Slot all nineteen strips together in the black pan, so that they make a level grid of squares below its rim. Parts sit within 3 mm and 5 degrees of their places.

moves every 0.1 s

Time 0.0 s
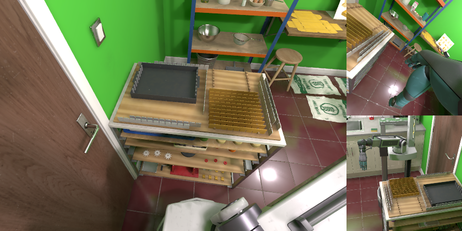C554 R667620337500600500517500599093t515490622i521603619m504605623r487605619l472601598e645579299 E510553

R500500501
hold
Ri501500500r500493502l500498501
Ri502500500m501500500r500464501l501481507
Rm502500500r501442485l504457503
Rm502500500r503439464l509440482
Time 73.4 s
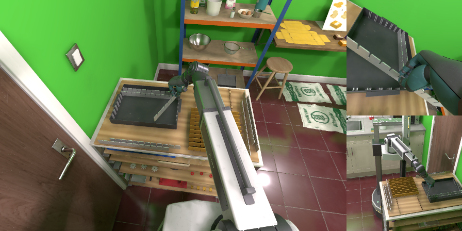C553 R497671409501600501421500561000t515541622i524554621m506554623r492528564l483531556e526621370 E510553

R479499507501519500500
R479499507501519500500
R479499506501519500500
R478499506500519500500
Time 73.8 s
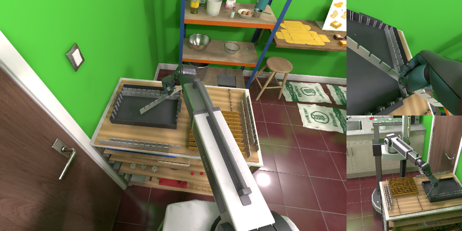C553 R488671412502600501440500580000t515541622i524554621m506554623r492528564l483531556e514621367 E510553

R478499507500519500500
R479500507501519499500
R479500507501519499500
R478499507500519500500
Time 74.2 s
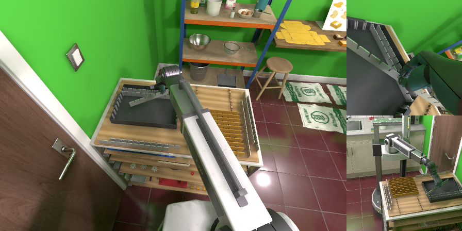C553 R479671414503600500465501593000t515541622i524554621m506554623r492528564l483531556e501621366 E510553

R478499507500519500500
R479500507500519500500
R479500507500519499500
R479500507500519499500
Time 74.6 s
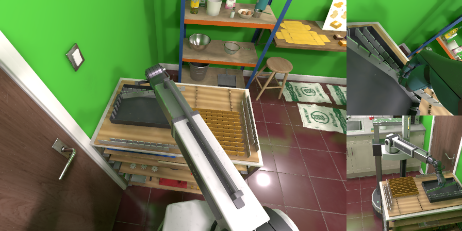C553 R469671417504600499491501600000t515541622i524554621m506554623r492528564l483531556e486621367 E510553

R480500506501518500500
R482501505500516500500
R488507504500511500500
R494512503500506500500
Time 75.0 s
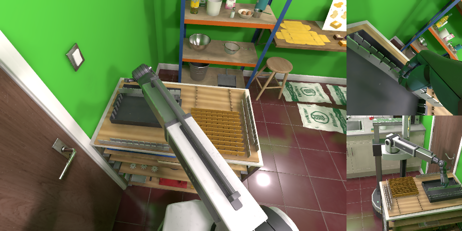C553 R463673419504600499511501599000t515541622i524554621m506554623r492528564l483531556e474622369 E510553

R498510501
hold
R501499500500500500500
hold
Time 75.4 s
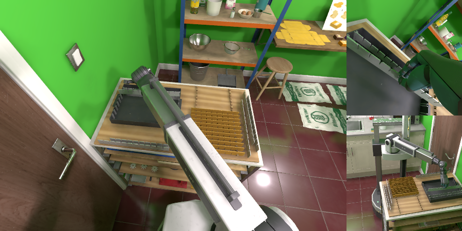C553 R462675419504600499513501599000t515541622i524554621m506554623r492528564l483531556e473624370 E510553

hold
R501501501
R502502501
R502504501
R501505500
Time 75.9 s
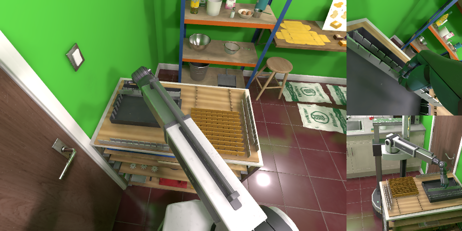C553 R463676419504600499512501599000t515541622i524554621m506554623r492528564l483531556e473625370 E510553

R501505500
R501505500
R500505501
R499505501
